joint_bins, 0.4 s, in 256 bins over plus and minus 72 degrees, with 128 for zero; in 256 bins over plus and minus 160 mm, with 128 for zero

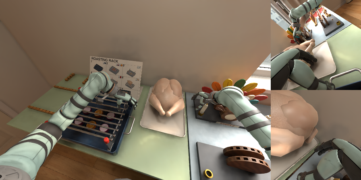R joints 49 40 -30 78 72 -71 40, 624 -199 119, -4 21 -98, 98 21 1, 66, tips 21 2 104, 18 80 106, 3 81 105. L joints 35 42 -14 107 112 -104 4, 453 173 173, -8 -8 -99, -32 95 -5, 66, tips 21 -2 105, 18 -81 105, 4 -80 105. Torso joints 255. Base. Head 16 37. Camera 136 24 627, 70 22 -68, 27 -96 -3

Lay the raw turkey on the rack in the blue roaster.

135 111 123 99 112 145 125 206 128 128 128 128 128 128 128 128 128 136 118 125 115 103 138 146 208 128 128 128 128 128 128 128 128 128 128 128 128 128 128 128
